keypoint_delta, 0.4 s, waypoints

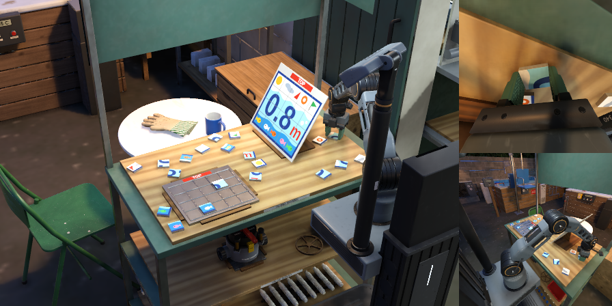R 439 1384 2136, 0 100 -1, 86 -1 -51, 46. Base. Camera 1419, 0 57 82, 100 1 0

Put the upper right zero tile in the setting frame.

R500492500508500495491500505 B500500500
